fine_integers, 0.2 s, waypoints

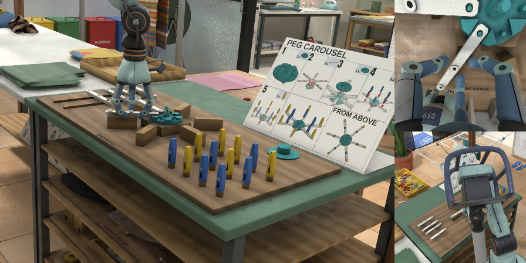R 410 -173 902, 3 5 -100, -50 -87 -5, 35, tips 0 -29 146, 21 13 145, -19 11 144. Base. Camera -285 -1265 1302, 61 72 -32, 78 -63 8
41039,-17332,90181,-29859,7937,-191,3481,0,-2935,14626,2085,1281,14518,-1945,1111,14438,0,0,0

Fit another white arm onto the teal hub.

41009,-17194,90742,-29747,7914,-202,3642,0,-2553,14637,2280,1348,14609,-2292,1343,14664,-71,-42,0
